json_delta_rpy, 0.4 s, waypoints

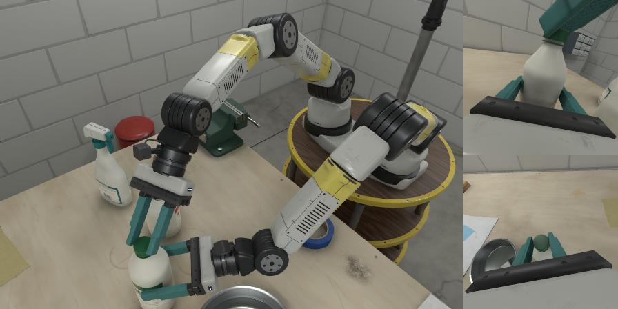R 890 49 225, 64 30 -71, 43 -90 0, 36. L 894 46 109, 84 -52 -17, -52 -85 0, 82. Camera 989 445 791, -46 -58 -67, -79 62 1

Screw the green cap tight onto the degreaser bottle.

{"right": {"position": {"x": -0.4, "y": 0.7, "z": -1.9}, "rotation": {"roll": 0.0, "pitch": 0.0, "yaw": -16.5}, "grip": 0.26}, "left": {"position": {"x": 0.6, "y": -0.2, "z": 0.0}, "rotation": {"roll": 0.1, "pitch": 0.5, "yaw": 0.1}, "grip": 0.66}}
